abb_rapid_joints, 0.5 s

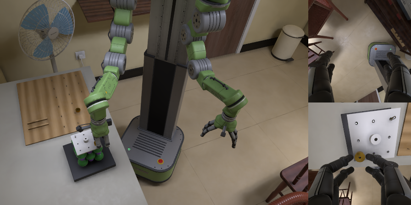R joints -14 17 39 51 129 136 -80, 577 -71 981, 0 0 -100, -72 -69 0, 29, tips 18 -22 146, 18 23 147, -18 22 147, -18 -23 147. L joints 40 -35 72 75 59 -147 109, 334 412 987, 0 0 -100, 0 -100 0, 126, tips 18 74 147, 18 -74 147, -18 -74 147, -18 74 147. Torso joints 821. Base. Camera 1144 317 1993, -65 -19 -74, -37 93 8
T_ROB_R: MoveAbsJ [-14.2,16.8,39.1,50.7,129.2,135.5,-80.2], vmax, fine, tool0;
T_ROB_R: g_MoveTo 28.8;
T_ROB_R: Set_thumb [17.9,-22.3,146.5];
T_ROB_R: Set_index [18.4,22.5,146.9];
T_ROB_R: Set_middle [-18.4,22.5,146.6];
T_ROB_R: Set_ring [-18.4,-22.5,146.6];
T_ROB_L: MoveAbsJ [40.3,-34.9,72.1,75.2,59.4,-147.1,109.1], vmax, fine, tool0;
T_ROB_L: g_MoveTo 126.1;
T_ROB_L: Set_thumb [18.4,74.0,146.6];
T_ROB_L: Set_index [18.4,-74.1,146.5];
T_ROB_L: Set_middle [-18.4,-74.1,146.5];
T_ROB_L: Set_ring [-18.4,74.1,146.5];
Set_torso [820.5];
Set_base [0.0,0.0,0.0];

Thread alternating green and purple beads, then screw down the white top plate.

T_ROB_R: MoveAbsJ [-12.6,11.2,49.6,43.6,131.8,131.6,-138.3], vmax, fine, tool0;
T_ROB_R: g_MoveTo 28.9;
T_ROB_R: Set_thumb [17.9,-23.0,146.5];
T_ROB_R: Set_index [18.4,22.6,146.9];
T_ROB_R: Set_middle [-18.4,21.8,146.7];
T_ROB_R: Set_ring [-18.4,-21.8,146.7];
Set_base [0.0,0.2,0.0];
